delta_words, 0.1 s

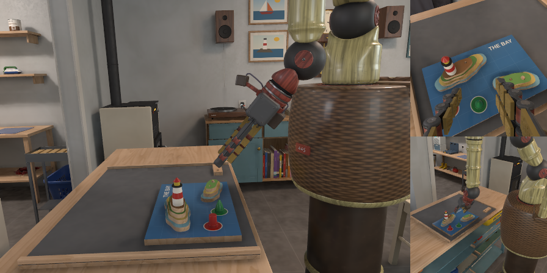R 44 195 679, -58 78 22, 36 0 93, 53. Base. Camera 368, -1 21 98, 100 3 0

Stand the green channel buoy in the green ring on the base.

R left 1 up 1 away 1 tipaway 1 tipleft 1 B500500500
